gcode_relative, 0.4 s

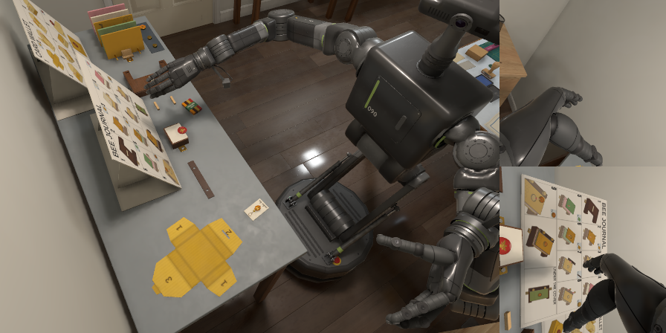R 551 -491 974, 60 -54 -60, 77 58 25, 96, tips 15 -12 123, 21 106 124, 4 106 125, -13 107 122, -28 104 102. L 481 319 1236, 84 -52 -16, -50 -85 13, 96, tips 15 12 123, 21 -106 124, 4 -106 125, -13 -107 122, -28 -104 102. Base. Camera 775 287 1738, -34 -42 -84, -85 52 9

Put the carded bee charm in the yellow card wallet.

T1 G91 G1 X-47.5 Y-9.6 Z-63.4 A15.7 B17.9 C-4.6 S96.0
